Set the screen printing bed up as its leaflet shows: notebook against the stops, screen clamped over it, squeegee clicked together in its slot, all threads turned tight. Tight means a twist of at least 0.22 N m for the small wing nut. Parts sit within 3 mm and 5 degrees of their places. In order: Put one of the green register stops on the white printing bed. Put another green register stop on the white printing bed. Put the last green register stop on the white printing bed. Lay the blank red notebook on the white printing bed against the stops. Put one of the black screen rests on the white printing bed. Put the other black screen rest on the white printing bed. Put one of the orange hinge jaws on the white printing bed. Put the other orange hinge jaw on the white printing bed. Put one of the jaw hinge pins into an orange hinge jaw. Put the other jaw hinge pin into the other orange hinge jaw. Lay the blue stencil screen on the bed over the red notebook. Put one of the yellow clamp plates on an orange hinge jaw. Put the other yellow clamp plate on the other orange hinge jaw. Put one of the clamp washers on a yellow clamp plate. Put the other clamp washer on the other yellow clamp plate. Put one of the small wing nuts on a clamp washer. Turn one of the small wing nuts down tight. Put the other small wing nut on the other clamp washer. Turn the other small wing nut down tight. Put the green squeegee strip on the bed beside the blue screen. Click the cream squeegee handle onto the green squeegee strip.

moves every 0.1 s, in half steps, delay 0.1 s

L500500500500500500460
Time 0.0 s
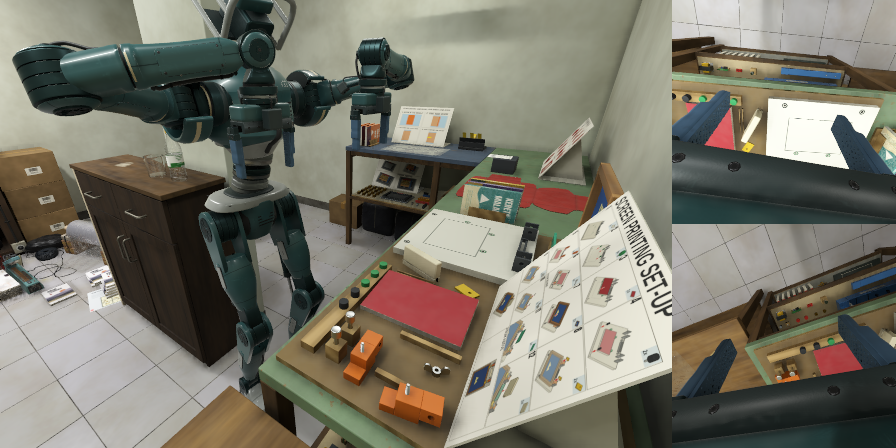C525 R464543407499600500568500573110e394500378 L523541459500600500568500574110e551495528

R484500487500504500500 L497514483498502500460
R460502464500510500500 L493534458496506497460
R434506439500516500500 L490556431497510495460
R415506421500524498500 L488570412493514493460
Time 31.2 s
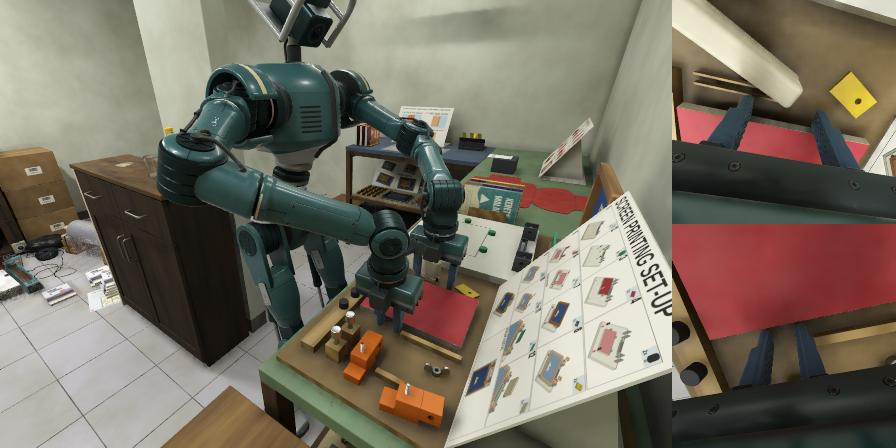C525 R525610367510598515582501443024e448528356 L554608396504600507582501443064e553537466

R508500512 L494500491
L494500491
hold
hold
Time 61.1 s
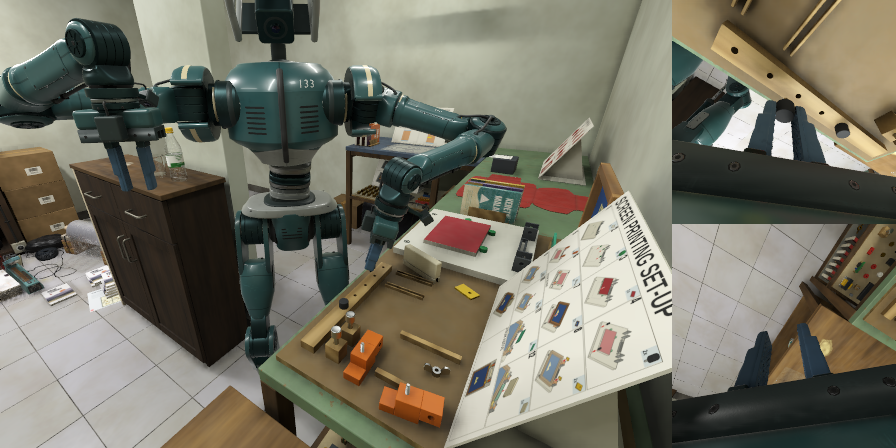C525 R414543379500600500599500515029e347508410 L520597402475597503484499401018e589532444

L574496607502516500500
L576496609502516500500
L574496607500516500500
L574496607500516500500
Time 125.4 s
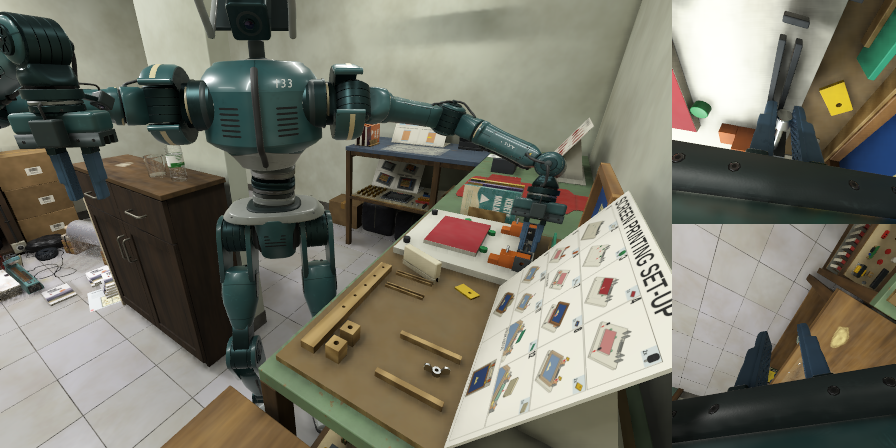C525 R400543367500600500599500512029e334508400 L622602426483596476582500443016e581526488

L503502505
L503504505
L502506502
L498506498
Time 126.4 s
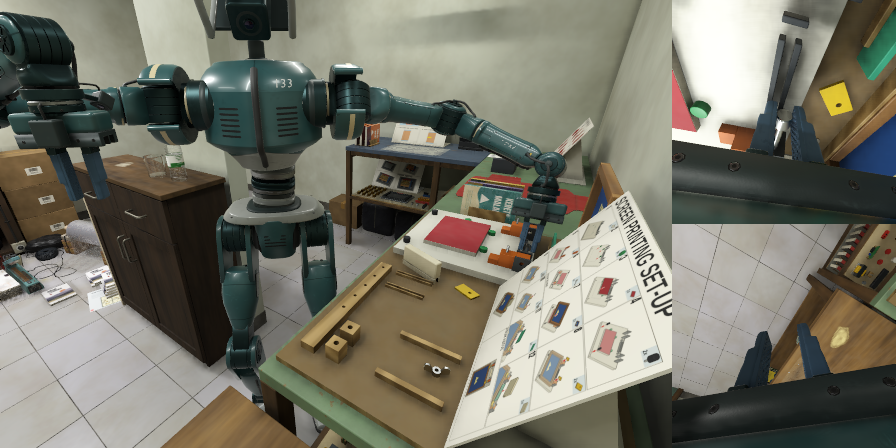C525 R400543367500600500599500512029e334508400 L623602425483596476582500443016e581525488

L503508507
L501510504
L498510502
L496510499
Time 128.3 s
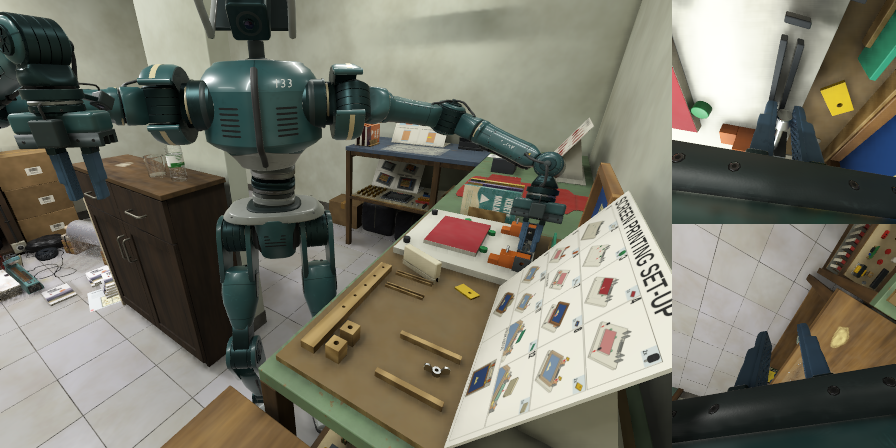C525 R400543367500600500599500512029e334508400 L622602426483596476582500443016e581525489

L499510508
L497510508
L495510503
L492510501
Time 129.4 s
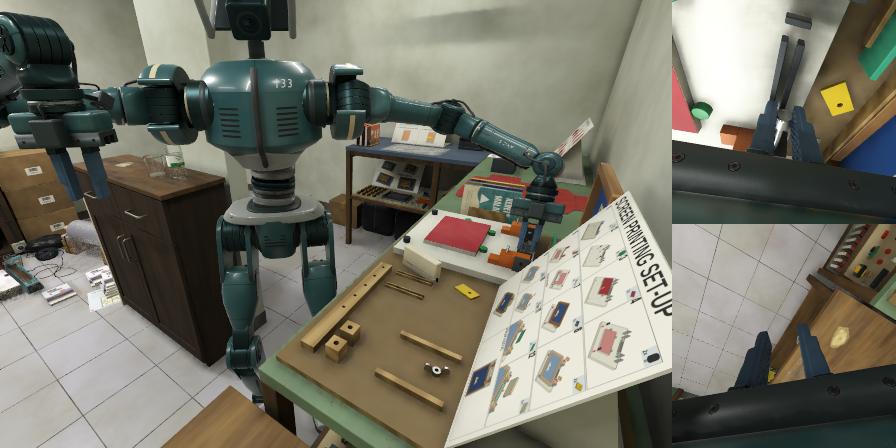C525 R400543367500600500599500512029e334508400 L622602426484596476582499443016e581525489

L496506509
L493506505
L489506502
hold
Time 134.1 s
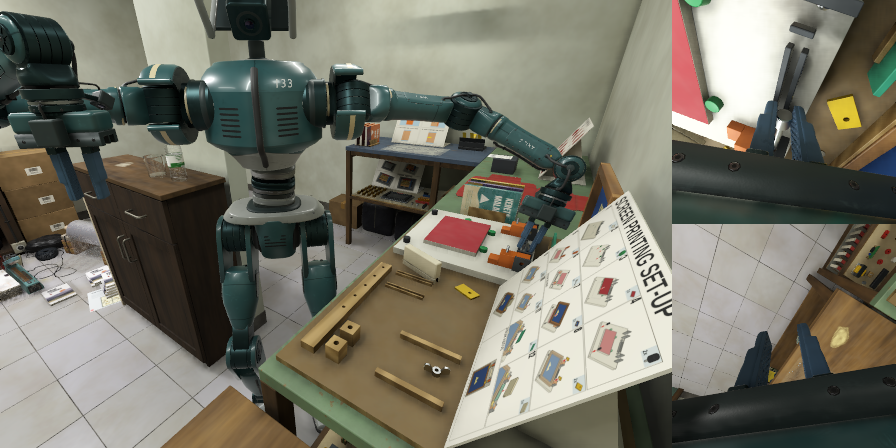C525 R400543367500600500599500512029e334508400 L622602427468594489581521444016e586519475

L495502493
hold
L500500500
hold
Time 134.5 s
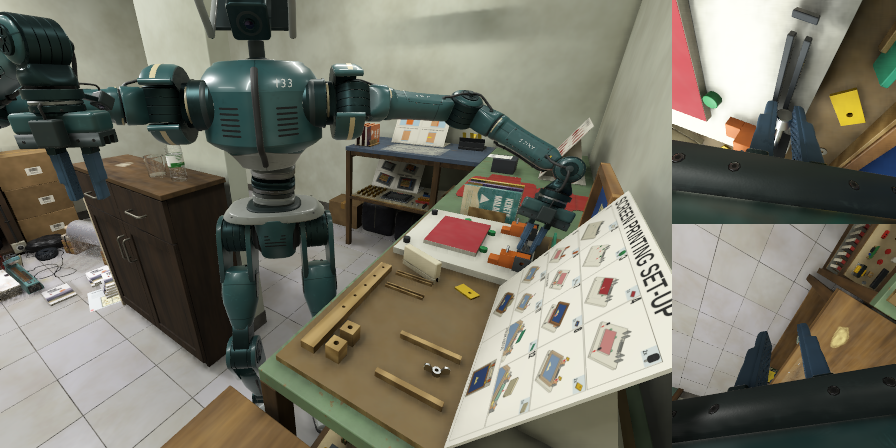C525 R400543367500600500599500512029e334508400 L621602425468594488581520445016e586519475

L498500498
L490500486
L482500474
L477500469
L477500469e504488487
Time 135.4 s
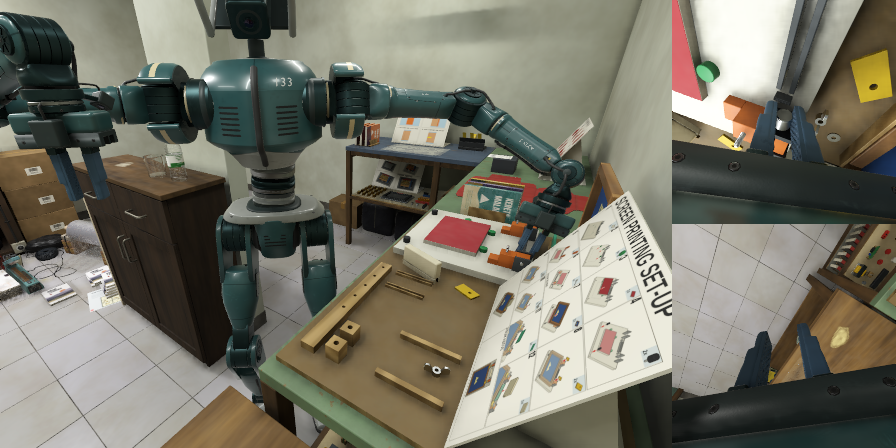C525 R400543367500600500599500512029e334508400 L615602417469594489581520444016e586517472

L497502495500500502500
hold
hold
L497502495505500497500
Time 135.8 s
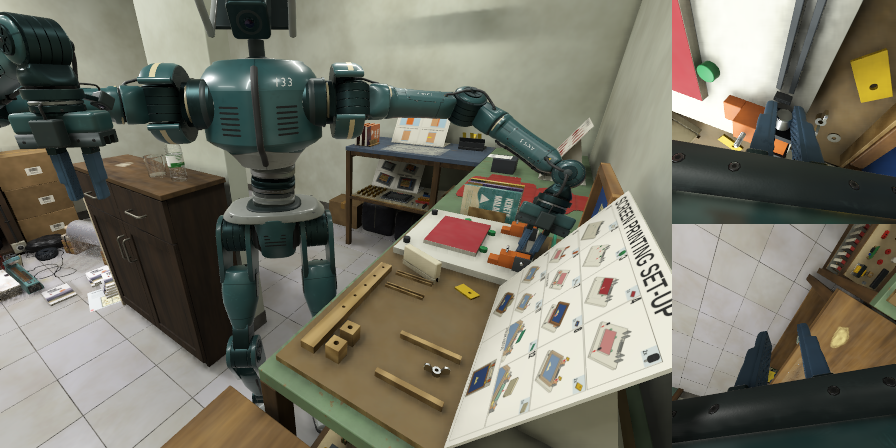C525 R400543367500600500599500512029e334508400 L615602417468594489580521444016e586516471

L497502495509502494500
L497502495512504492500
L497502495512504492500
L497502495509502494500
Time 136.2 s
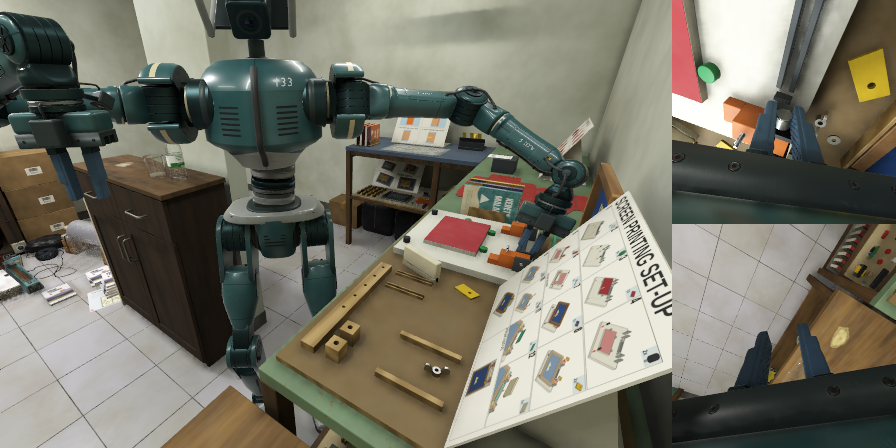C525 R400543367500600500599500512029e334508400 L615602417472596495580521444016e587516470

hold
hold
L495504495500500502513
hold
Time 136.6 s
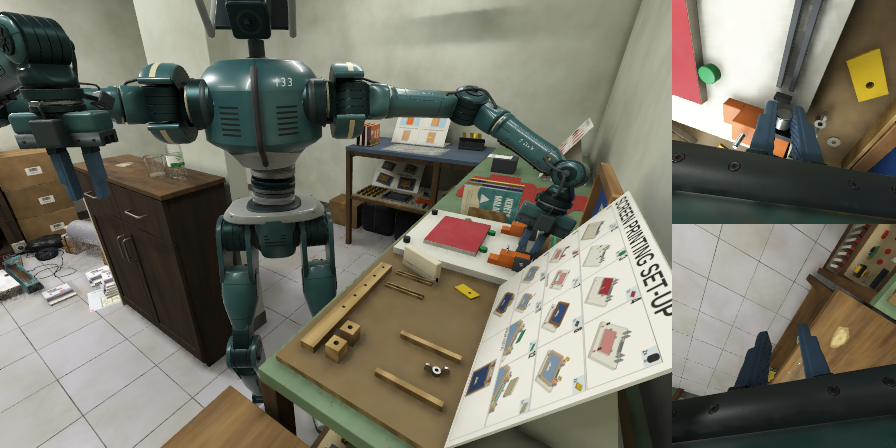C525 R400543367500600500599500512029e334508400 L615602417475597499580521444016e587516469

hold
L497500495498498500500
L497494495
L503474494
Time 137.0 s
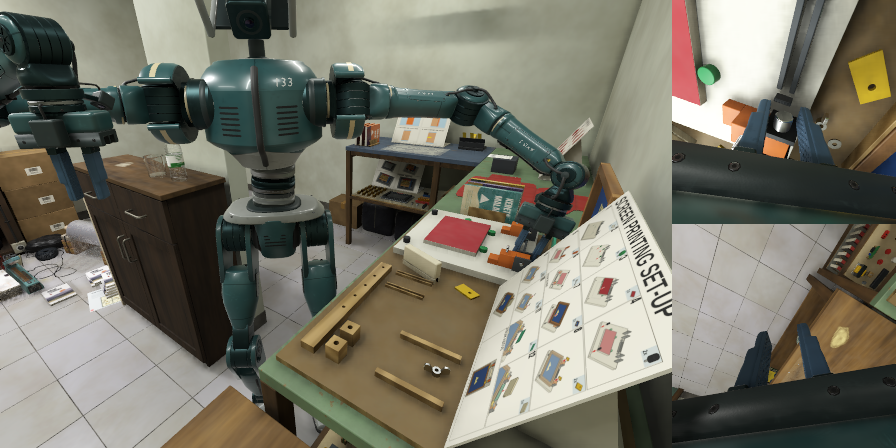C525 R400543367500600500599500512029e334508400 L615603417474597500581521445029e587516469

L507454493496504499500
Re502500500 L506440479476512496500e495500540
L496438465457524492515
L486444455445538488500
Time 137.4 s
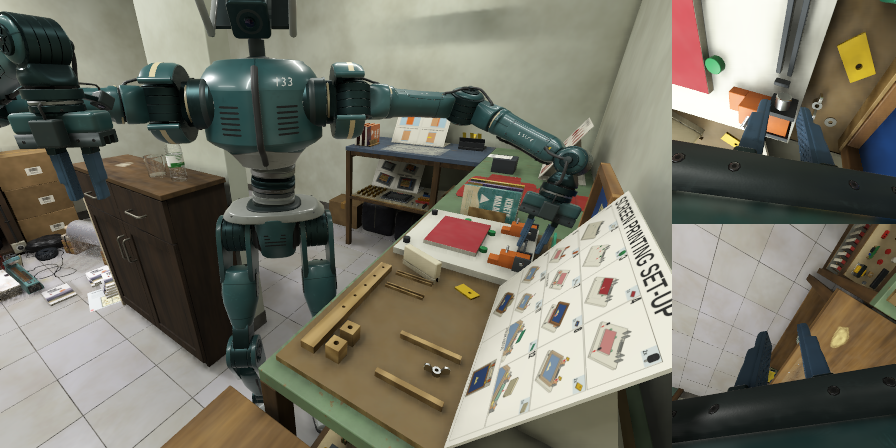C525 R400543367500600500599500512029e334508400 L616593414476597490578513438030e586516474

L484456456442546485500
L483462460439550487500
L482464464439550489500
L485462469437548489500e482542533
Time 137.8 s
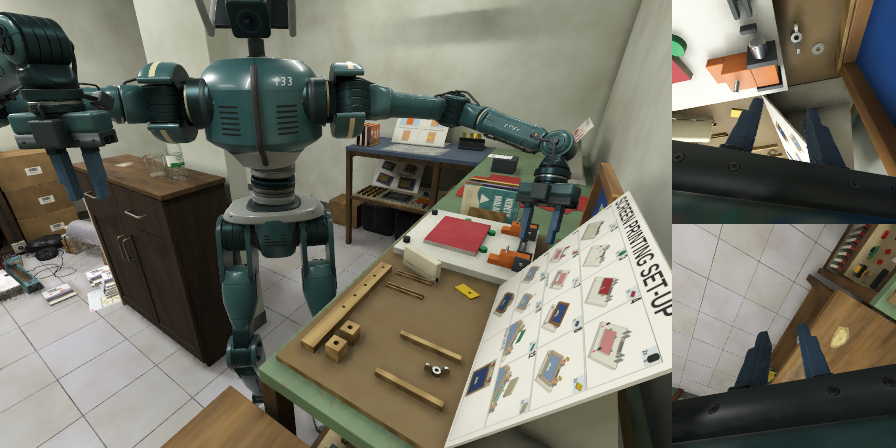C525 R400543367500600500599500512029e334508400 L613585406478590462555480419044e582519486

L490458476433542486500
L501454486430524483500
L513448496426504480500
L525448509433478478500e436582563
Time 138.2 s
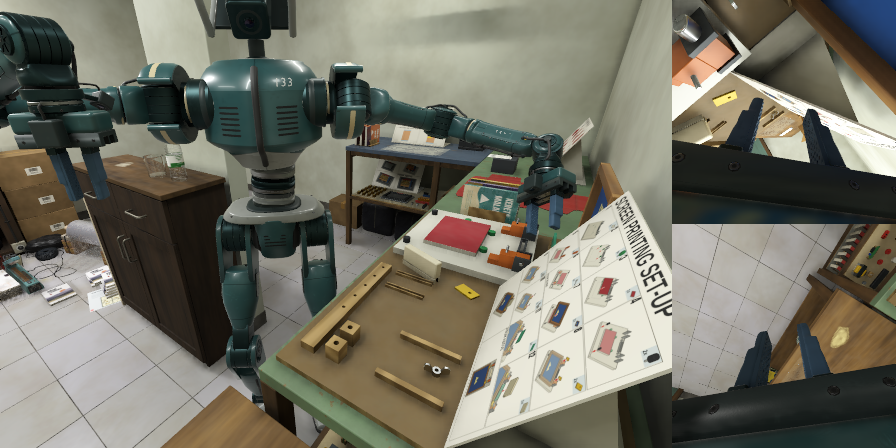C525 R400543367500600500599500512029e334508400 L611575400472562427526432432044e578529494

L533452520443456475500e418584568
L539458530458440476500e412566569
L541460534466434475500e421534565
L542468536476434477500e445496557
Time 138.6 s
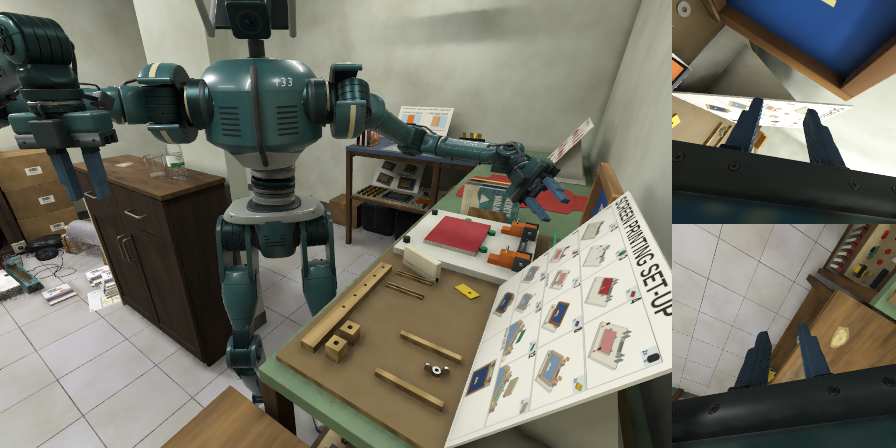C525 R400543367500600500599500512029e334508400 L619565405511532406526408472044e562545508

L544474537484438479500
L545476535488444477500
L541476532490448478500
L539478530491450480500
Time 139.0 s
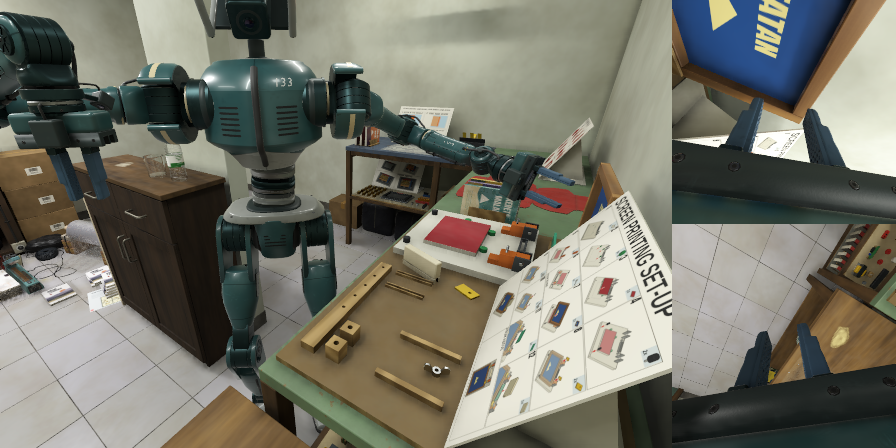C525 R400543367500600500599500512029e334508400 L628558413554515417516402493044e555538518

L541478532495452481500
L546476535498454479500
L539478532499466482500
L519488516500482490500
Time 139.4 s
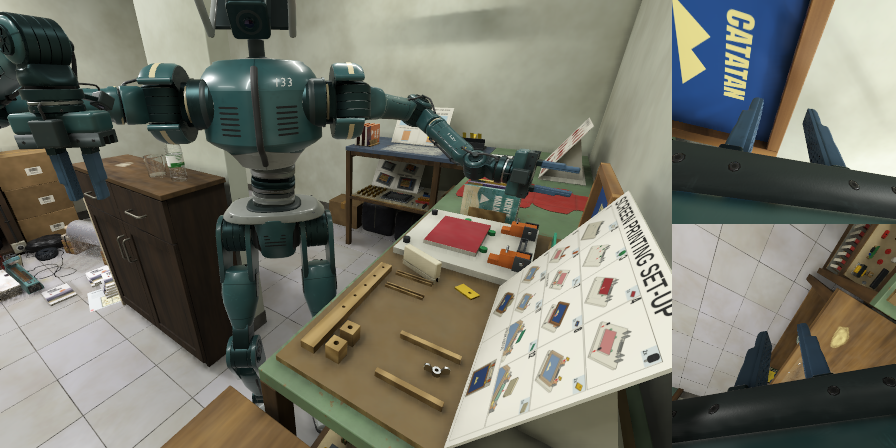C525 R400543367500600500599500512029e334508400 L635554419578503437503400499044e563522516

hold
hold
hold
L521500486
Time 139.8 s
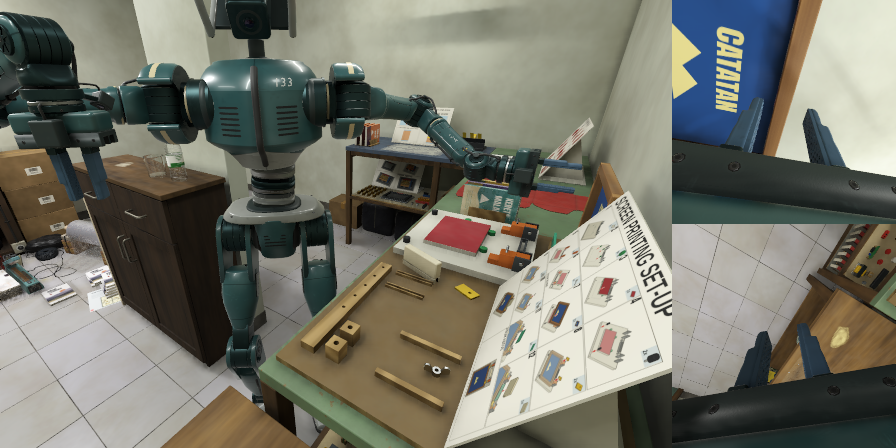C525 R400543367500600500599500512029e334508400 L637552421582500443499400499044e564523515

L540498473
L549498466502500498500
L549498468502498498500
L537498474
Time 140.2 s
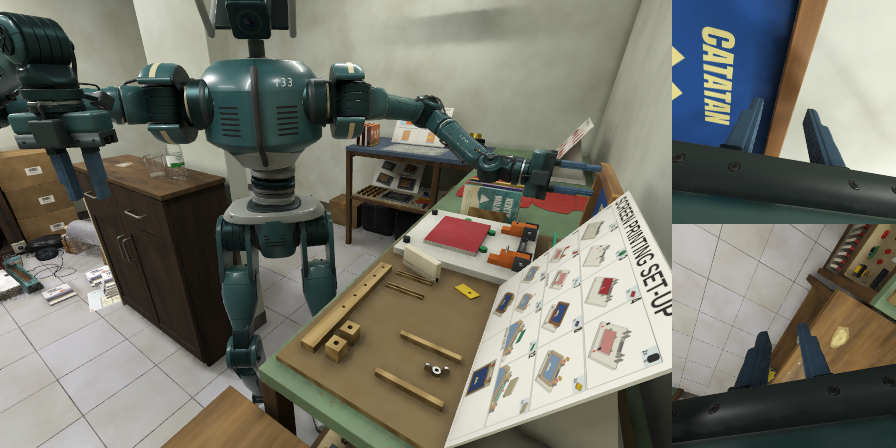C525 R400543367500600500599500512029e334508400 L644552416582500443498400499044e569523509

L526500482
L514500492
hold
hold
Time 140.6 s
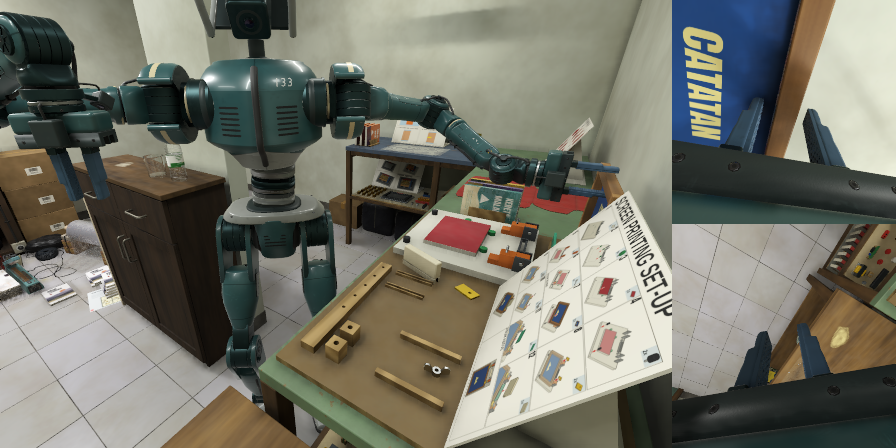C525 R400543367500600500599500512029e334508400 L650552412583500444498400498044e573523504

L500500500500500500460
L500500500500500500460
L500500500500500500460
hold
hold
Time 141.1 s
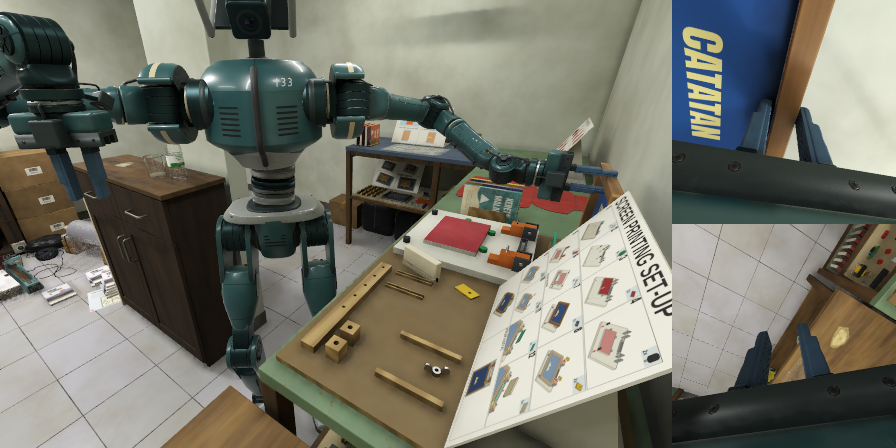C525 R400543367500600500599500512029e334508400 L650552412583500444498400498023e573523504

hold
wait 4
L500504502
hold
hold
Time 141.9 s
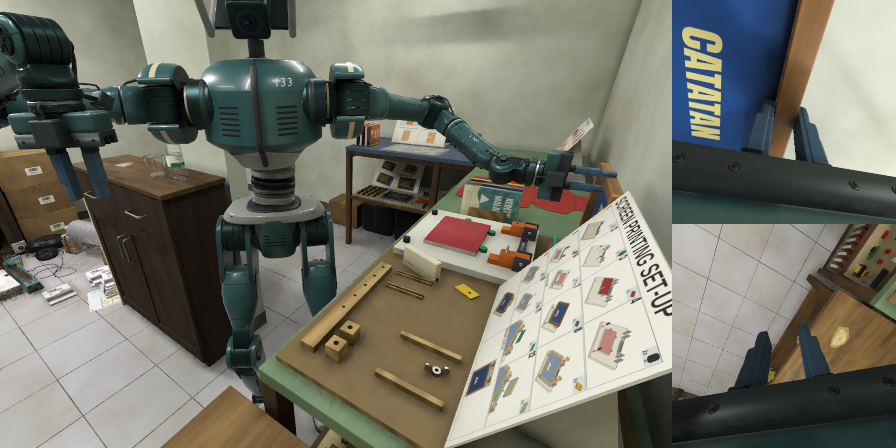C525 R400543367500600500599500512029e334508400 L650552412583499444498400498022e573523504

L502504500
hold
L502502500
L500496500
L500484500
L500464500
L498444500502500500500
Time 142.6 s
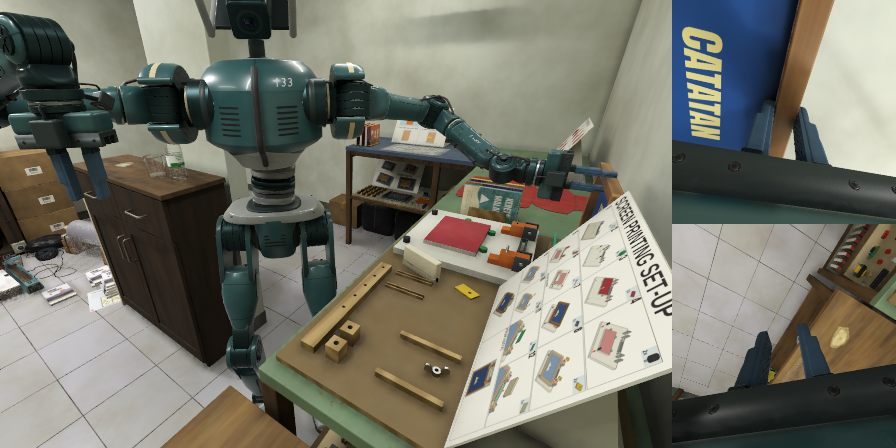C525 R400543367500600500599500512029e334508400 L651551412583500444499400498022e573522504

L495422503506500509500
L491404504513500519500
L482402509514500521500
L473406515514500521500
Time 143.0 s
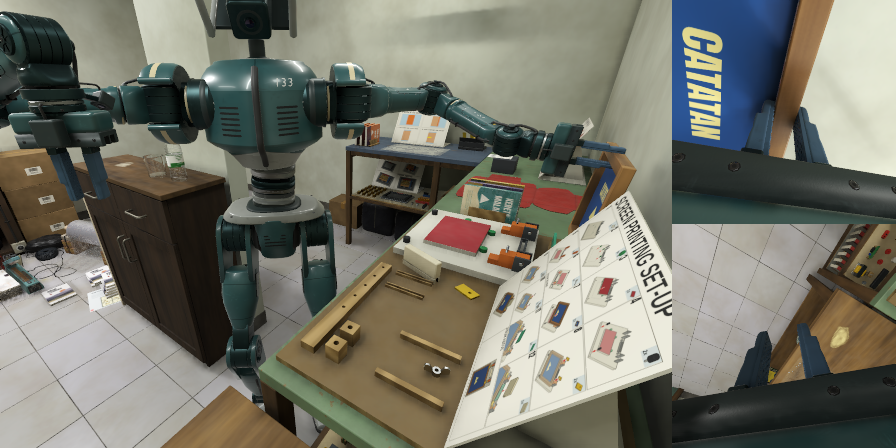C525 R400543367500600500599500512029e334508400 L650539413583508444505400494022e571509507

L456418529516500523500
L440430542518500526500
L438454541516500521500
L447478533512500514500e436420496
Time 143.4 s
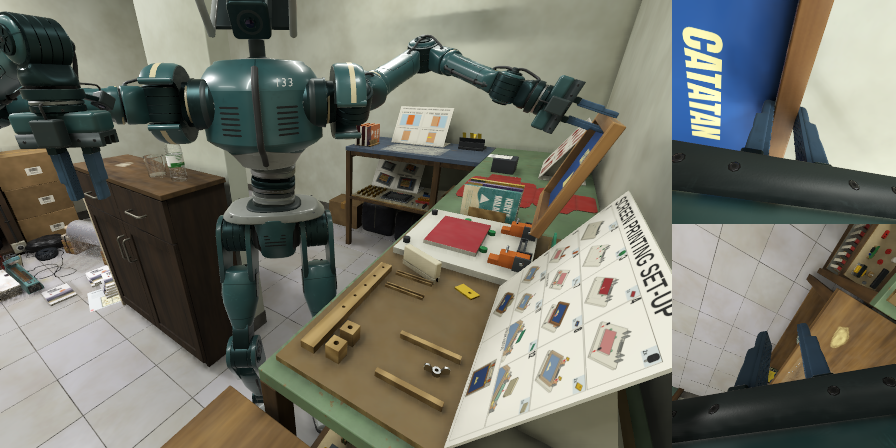C525 R400543367500600500599500512029e334508400 L641519418578534448527406479022e560478508

L460492531508498512500e461488525
L463494534508498514500e480546555
L452496540511498516500e489590573
L430502550516500523500e492624578
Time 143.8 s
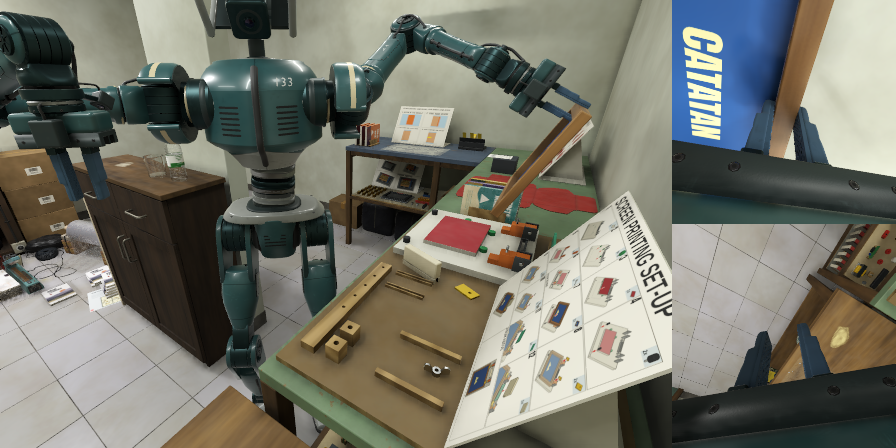C525 R400543367500600500599500512029e334508400 L631517424575545451535411472022e550472513

L423516553519500530500e500624557
L444540541520500534500e516590523
L471568523522500535500e533562496
L490596512522500535500e542548481
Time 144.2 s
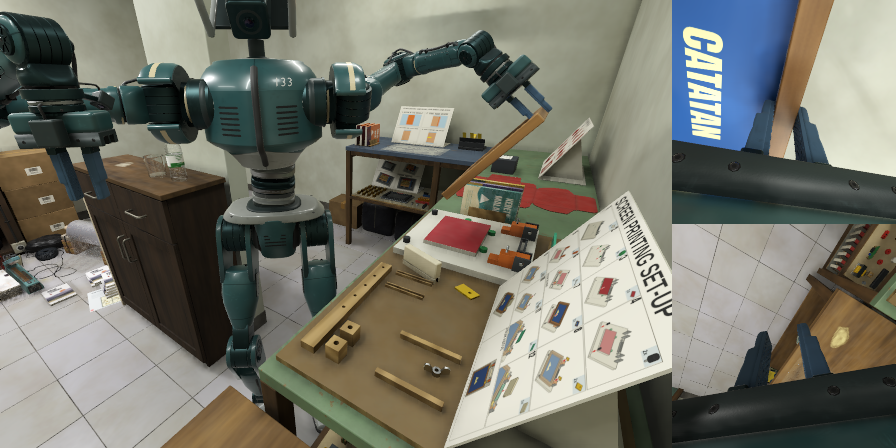C525 R400543367500600500599500512029e334508400 L616520435563567460554426460022e550493524

L497610508522498535500e541526475
L495614507524498535500e540506471
L492614509524498535500e541500465
L492614509524498533500e542496461
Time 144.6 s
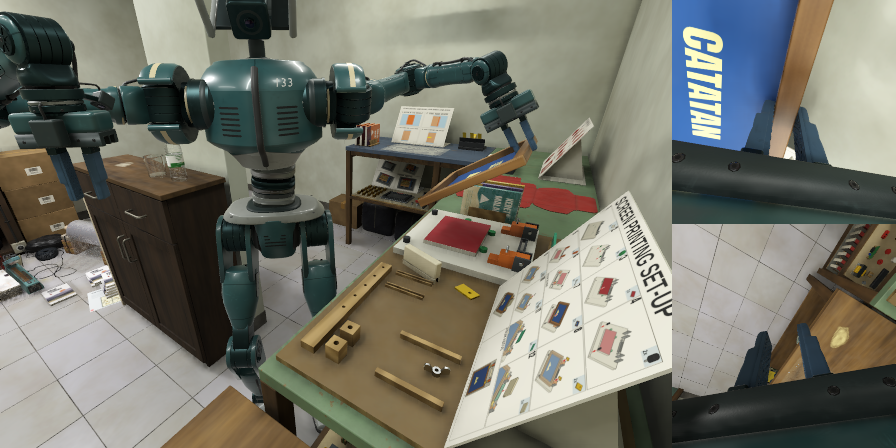C525 R400543367500600500599500512029e334508400 L615543437544586473570449450022e558499519

L494610509523498531500e543488453
L493608507523498531500
L493608507521498530500
L493608507519500530500
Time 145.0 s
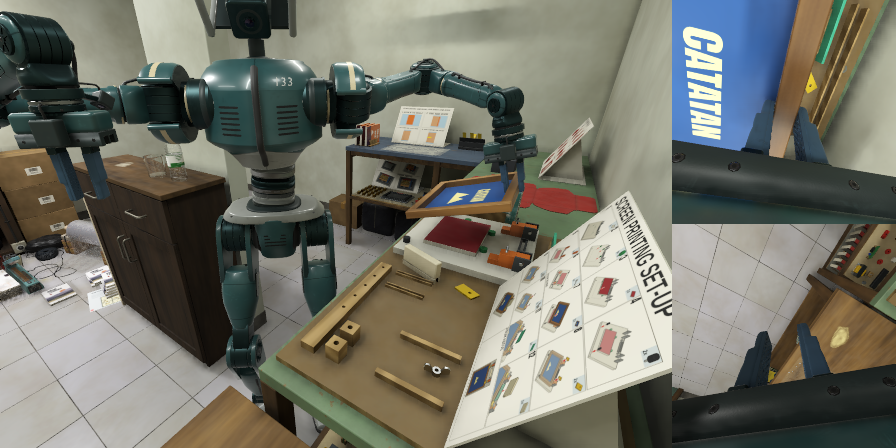C525 R400543367500600500599500512029e334508400 L613568438523597488580474445022e568498510

L495600507518500526500
L497586506515500519500
L497560504512500512500
L497528504507500507500
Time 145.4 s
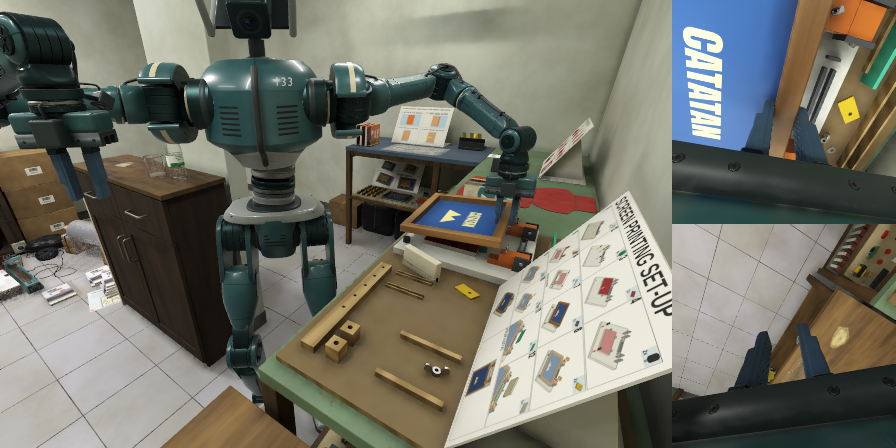C525 R400543367500600500599500512029e334508400 L613590440505600499583495444022e577502498

hold
hold
L498496500
L498496500501500504500
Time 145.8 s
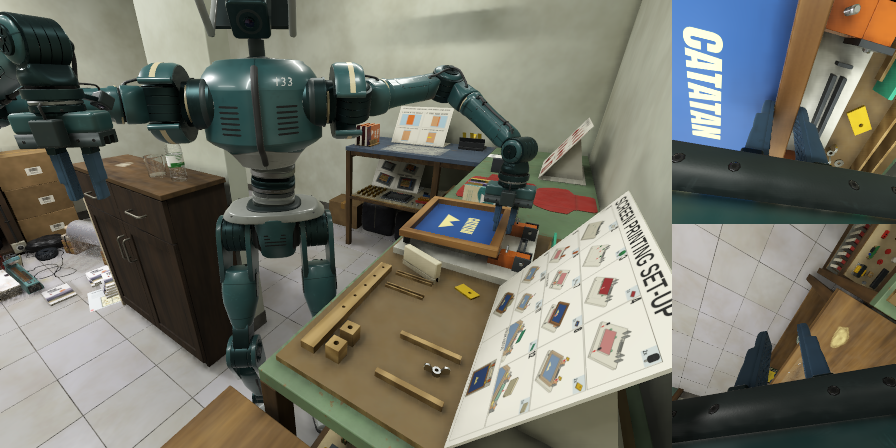C525 R400543367500600500599500512029e334508400 L612594440503600501583498444022e578503496

L498498500503500505500
hold
hold
hold
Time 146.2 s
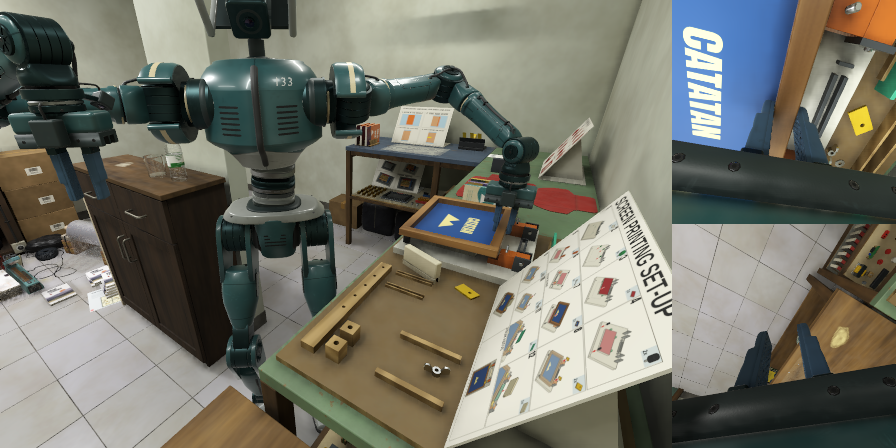C525 R400543367500600500599500512029e334508400 L612594440502600502583499444022e578503495

L500496502
hold
L498508500501502504500e502512498
L496522497e506512491
L499524496499502504500
L500518498501502504500
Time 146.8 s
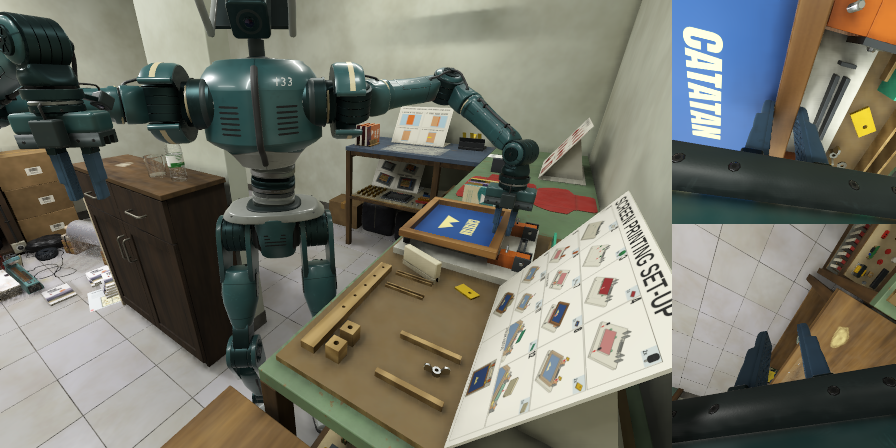C525 R400543367500600500599500512029e334508400 L612597440501600502582500443022e579504495

L500512498
L502508498
L502504498
L502502498
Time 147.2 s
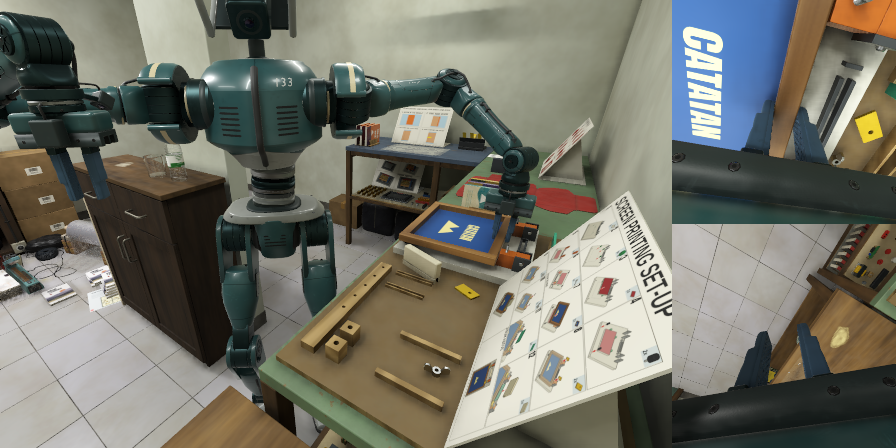C525 R400543367500600500599500512029e334508400 L613600439500600502582501442022e580505493

L502502498
hold
L500502498
hold
L500504498498500500512
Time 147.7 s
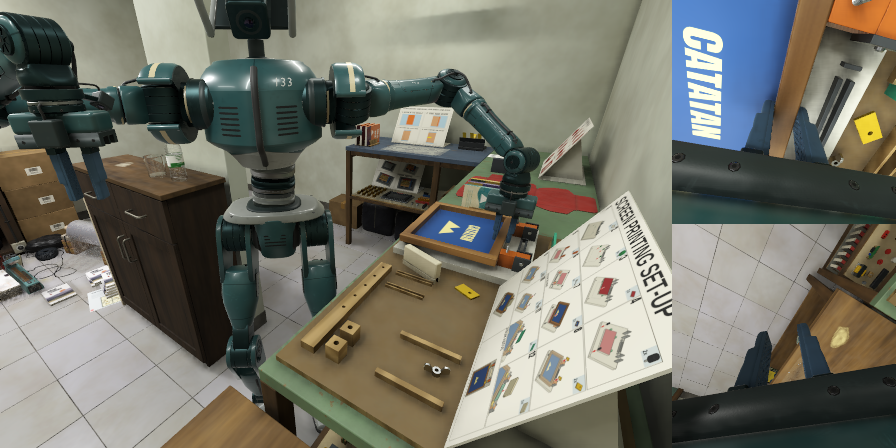C525 R400543367500600500599500512029e334508400 L613600439500600502582501442022e580505492

hold
hold
hold
hold
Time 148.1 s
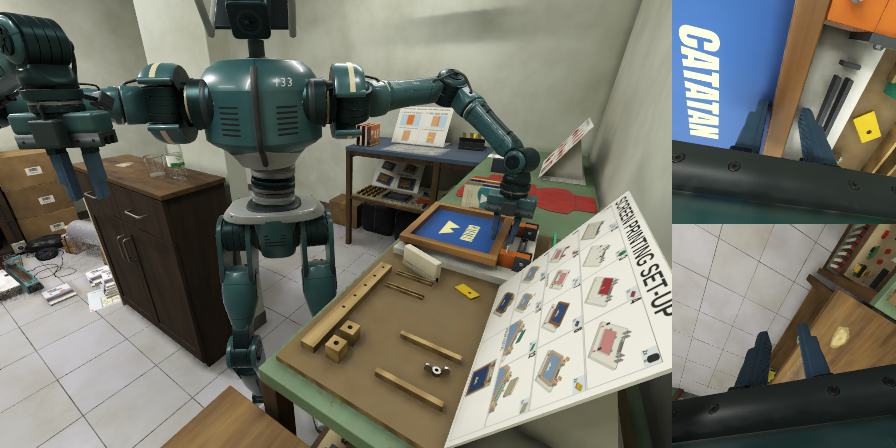C525 R400543367500600500599500512029e334508400 L613601439501600501582500442033e580505492

L500488502
L498466500
L486440485500508500500
L469428468500516500529
L447448444500522500500
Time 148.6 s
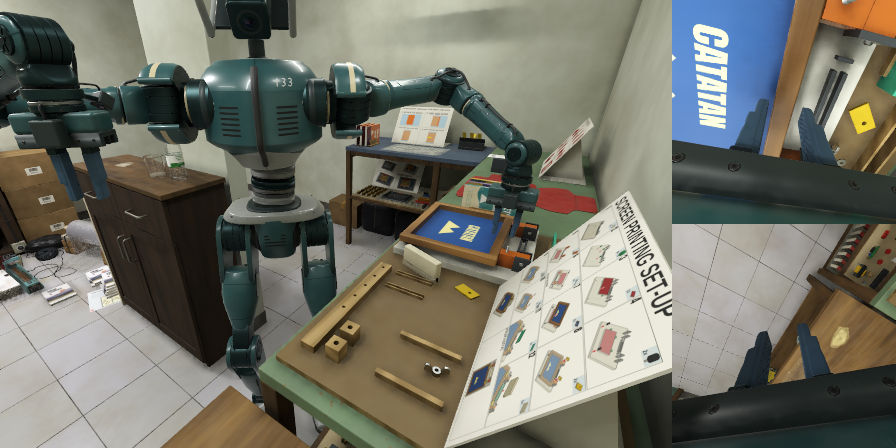C525 R400543367500600500599500512029e334508400 L612594438500600501580500441034e579504495

L429480424500524500500
L418498412502526500500e523520453
L417502410502528500500e525528440
L417504408500528500500
